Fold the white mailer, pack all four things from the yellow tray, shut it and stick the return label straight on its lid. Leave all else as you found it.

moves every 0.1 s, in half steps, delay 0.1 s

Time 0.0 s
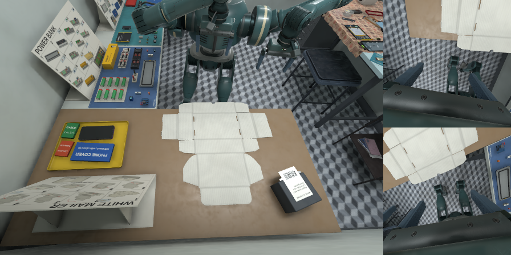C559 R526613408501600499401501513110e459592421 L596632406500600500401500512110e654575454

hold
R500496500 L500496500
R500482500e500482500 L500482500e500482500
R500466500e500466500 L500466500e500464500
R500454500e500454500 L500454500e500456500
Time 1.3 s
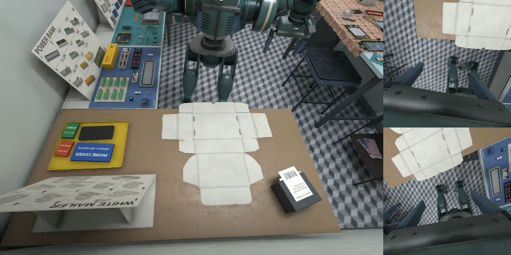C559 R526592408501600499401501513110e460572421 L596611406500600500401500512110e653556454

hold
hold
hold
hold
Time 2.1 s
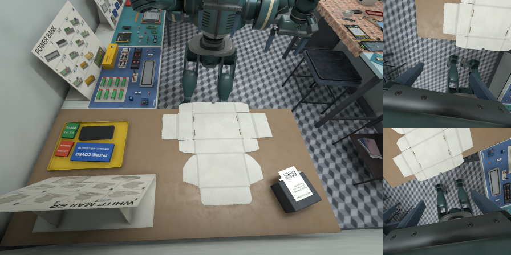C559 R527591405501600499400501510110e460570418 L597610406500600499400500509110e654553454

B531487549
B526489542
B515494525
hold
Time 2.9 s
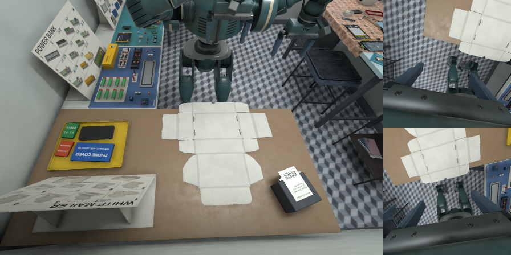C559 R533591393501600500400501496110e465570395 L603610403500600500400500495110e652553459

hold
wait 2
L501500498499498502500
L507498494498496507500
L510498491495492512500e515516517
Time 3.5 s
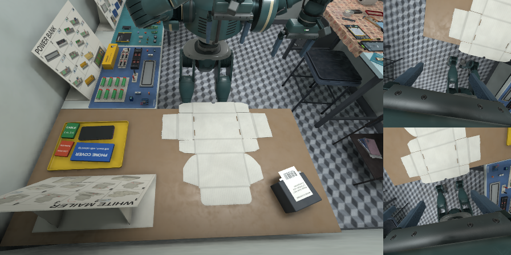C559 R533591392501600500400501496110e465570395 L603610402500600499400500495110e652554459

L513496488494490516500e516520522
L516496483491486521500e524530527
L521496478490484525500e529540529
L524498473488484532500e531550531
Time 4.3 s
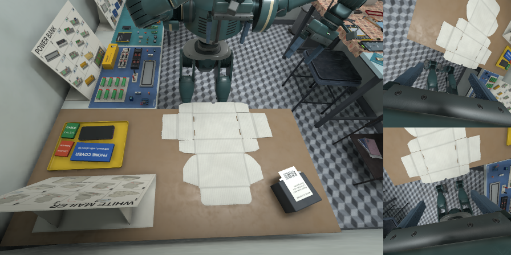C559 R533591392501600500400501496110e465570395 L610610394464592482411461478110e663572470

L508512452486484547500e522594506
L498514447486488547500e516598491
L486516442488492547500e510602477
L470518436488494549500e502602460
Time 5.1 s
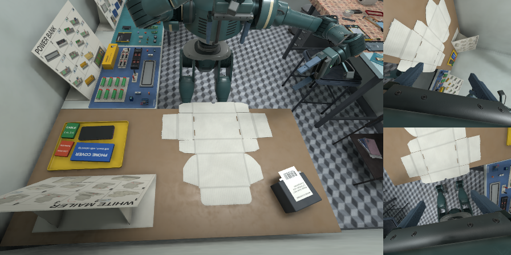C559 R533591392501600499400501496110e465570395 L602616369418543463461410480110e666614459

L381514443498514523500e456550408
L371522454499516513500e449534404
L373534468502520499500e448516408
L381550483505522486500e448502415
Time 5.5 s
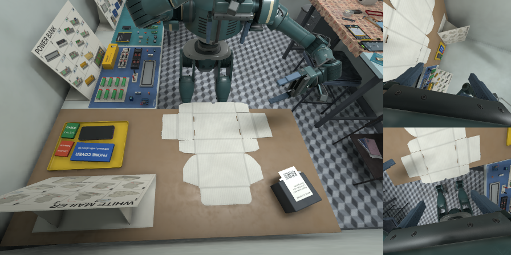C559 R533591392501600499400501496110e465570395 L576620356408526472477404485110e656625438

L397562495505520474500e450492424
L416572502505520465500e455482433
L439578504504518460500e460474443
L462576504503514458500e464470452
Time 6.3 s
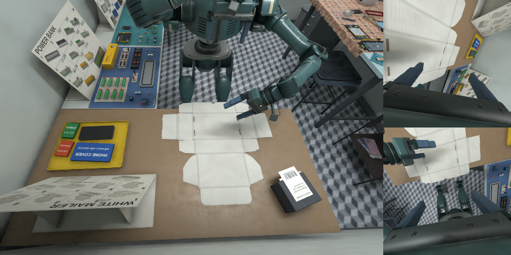C559 R533591392501600500400501496110e465570395 L547648354428569497431428492110e638618411

L507532494498504471500e480478481
L507526494498502478500e483482484
L505516496498502486500
L504508499498502492500
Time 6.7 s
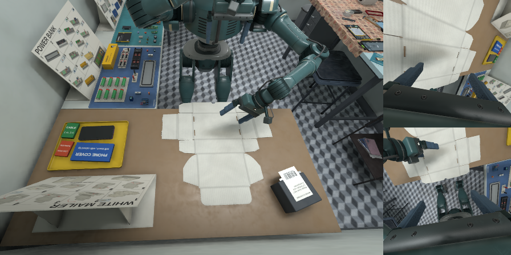C559 R533591392501600500400501496110e465570395 L548656353444583498417444495110e633613407

L502504499499500496500
hold
hold
R476534471500500500460e463496508 L494506500500500500460
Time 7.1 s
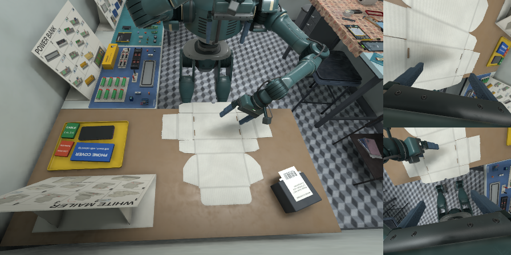C559 R533591392501600500400501496110e465570395 L549657353447585497415447496110e633612406

R451570443500500500460e429492519 L489516497500500500460
R437584430500500500460e424490525 L484522496500500500460
R442580433500498500460e440508516 L487520497500500500460
R445578434500498500460e451534503 L489518499500500500460
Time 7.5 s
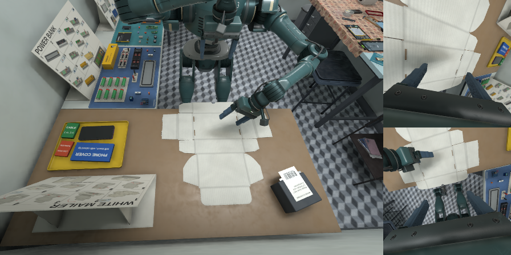C559 R524603382501600500400501496087e454569398 L547659352447585498415447496088e631614406

R442582431500500500460e458550497 L487520497500500500460
R442582431500500500460e465546499 L486520495500500500460
R443580435500500500460e469546500 L489520497501500502460
R445578434500500500460 L489520497501500502460
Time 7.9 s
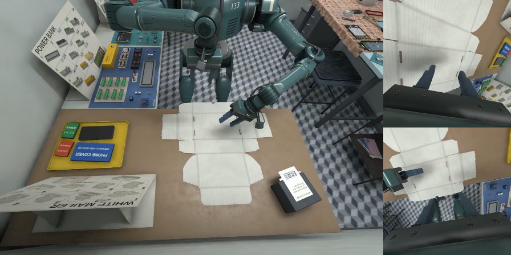C559 R512621367501600500400501496051e445578398 L544664352447585498415447496052e629615405

R444580432498500501460 L487520497500500500460
R442582433498500501466 L487520497500500500466
R443582435 L487518497
R444586432 L487520497
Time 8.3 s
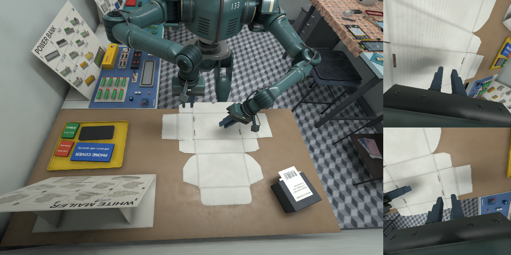C559 R500638353501600500400501495015e440588398 L542668351447585498415447496016e626618404

R451588435 L487520497
R464594443 L489520497
R476604451 L489520497
R489610459 L487520497
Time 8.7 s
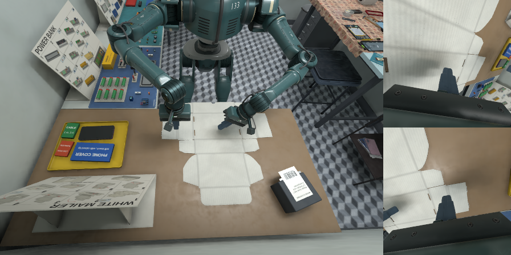C559 R489658339500600500400500496000e441598396 L539672351447585498416447496000e623620403

R499604467 L487518497
R504566482 L493510498
R504522493
hold
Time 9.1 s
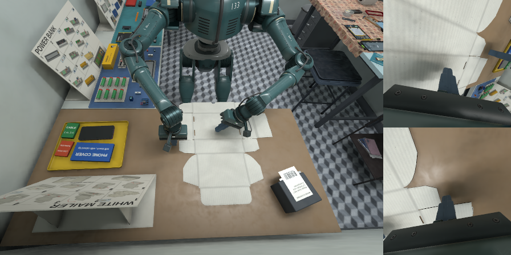C559 R487678332500600500400500496000e448608394 L536676350447585498416447496000e621622402

R504498499500500500500 L500500500
hold
hold
hold
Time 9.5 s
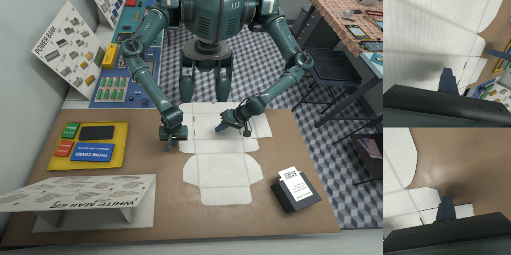C559 R488678332500600500400500496000e448608394 L536676350447585498416447496000e621622402

L501518502
R501502502 L502536501
R504512501 L502538501
R508524500 L502526499
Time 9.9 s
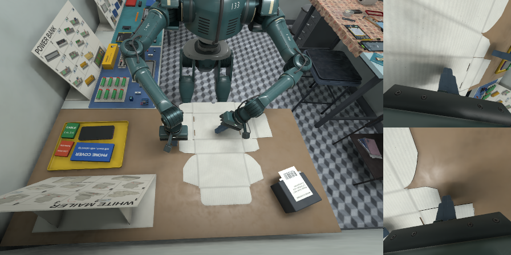C559 R488679332500600500400500496000e448608394 L537681350447585498416447496000e620624403

R509526502 L500520500
R507520502 L500518500
R513512501
R520504499
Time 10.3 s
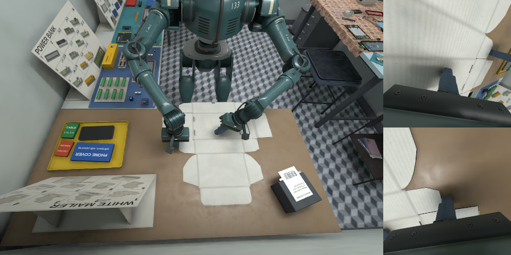C559 R489683332500600500400500496000e450611393 L537683350446584497416446496000e620625403

R520496499
R515488500
R516478500500498494500
R518472499501498487500
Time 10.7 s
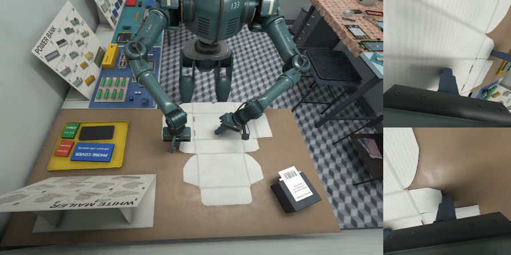C559 R491681332499600500400499496000e451610393 L537683350446584498416446496000e620625403

R523468500501498479500
R527468501501498475500 L499518502
R534468501503498472500
R540470504502500470500
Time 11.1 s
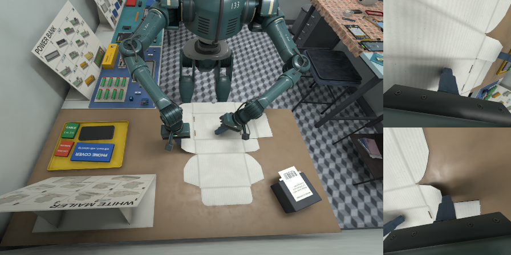C559 R493674332512599500401512496000e448609394 L537683350446584497416446496000e620625403

R549478503502500468500
R557488503502498468500
R559500503503498481500
R556502501
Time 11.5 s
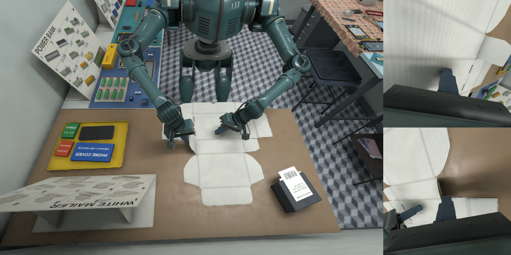C559 R503669333533595501406533495000e445610395 L537683350446584497416446496000e620625403

R556508501500500500500
R552514500500500506500
R546520502500500515500
R542526501499500521500
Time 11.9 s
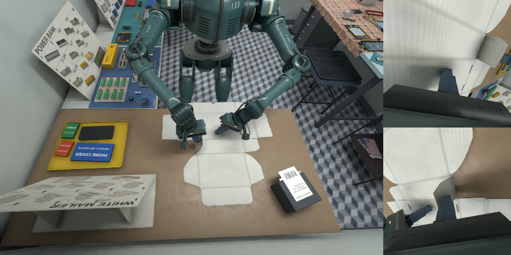C559 R515671333531595502405531495000e453611393 L537683350446584497416446496000e620625403

R535532501499500521500
R527536499498500515500
R518536499
R510532499501500502500
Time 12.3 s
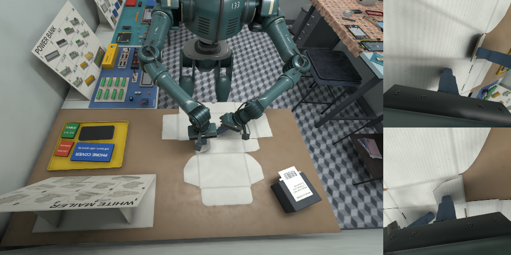C559 R522678334518598501402518495000e464611390 L537683350446584497416446496000e620625403

R506522498
R499504498
R485478498500500492500
R466450497502500483500
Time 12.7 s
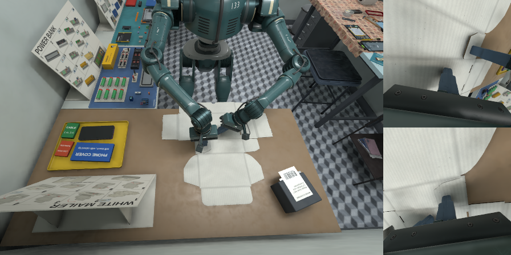C559 R523680334518598501402518495000e466613390 L537683350446584497416446496000e620625403

R445444494502500477500
R436454501502502479500
R442442524501506502500
R456424553501514525500
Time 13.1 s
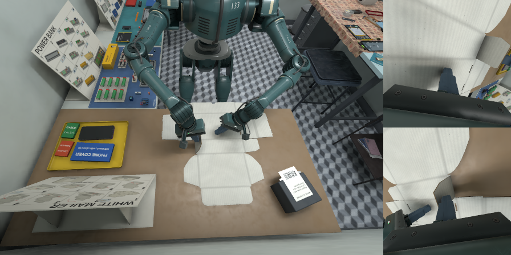C559 R511669334531595501405531497000e452611393 L537683350446584497416446496000e620625403

R474438586504536530500 L499516502
R484468610509558525500e448454522
R491490619510570520500
R498498621507576517500
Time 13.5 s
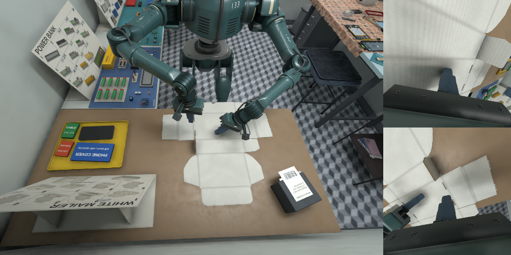C559 R506658354512599498405512527000e439600397 L537683350446584497416446496000e620625403

R505506625506580515500
R512510621507578511500
R533522613506578509500e518498489
R554534599505576505500e545508473
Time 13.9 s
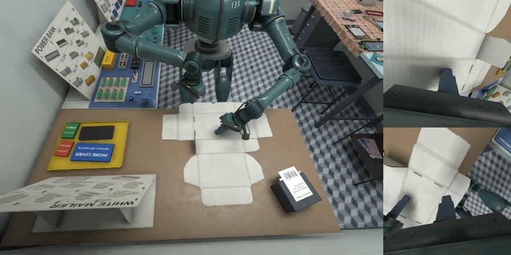C559 R508659381502600498435503576000e434597400 L537683350446584497416446496000e620625403

R572544590503574503500e567522463
R577554578501568502500e577532463
R566572561500556500500
R548582541501542498500
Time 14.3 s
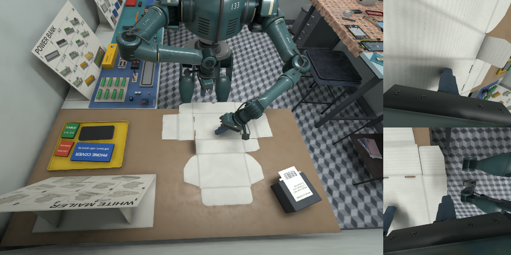C559 R523670399499600499481501598000e447601394 L537683350446584497416446496000e620625403

R522556521501522498500
R506520507
hold
R499500498500500500500
hold
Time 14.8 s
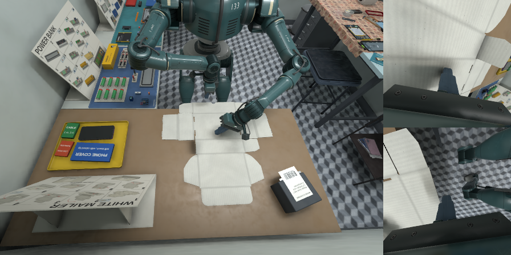C559 R527679403500600500495500600000e455609392 L537683350446584497416446496000e620626403

hold
hold
hold
R499502496
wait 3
R500512492 L499524502
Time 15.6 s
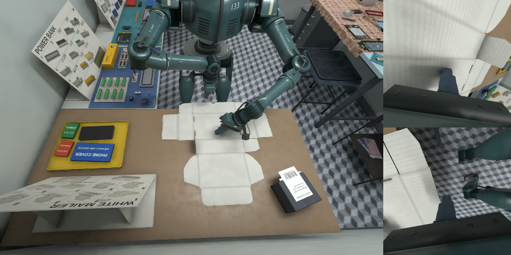C559 R527679403500600500495500600000e455609392 L537683350446584497416446496000e620626403

R500522485500498500500 L499530502
R500524485 L499532502
R501520487
R502512485
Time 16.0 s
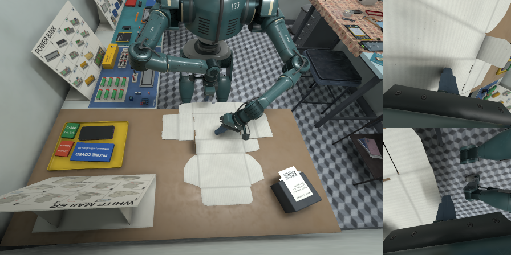C559 R527683401500600499494501600000e455611392 L537683350446584497416446497000e620626403

R501504481
R501500481
R501498481
R502492483
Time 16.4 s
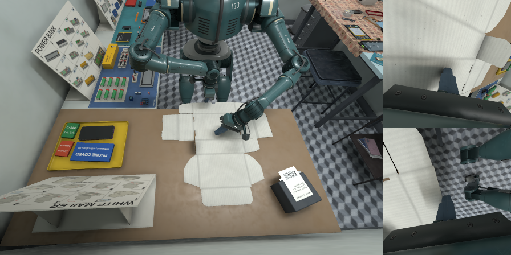C559 R527684399500600501494499600000e455611392 L537683350446584496416445497000e620626403

R502488485
R502484485
R502482483
R502482483489500497500
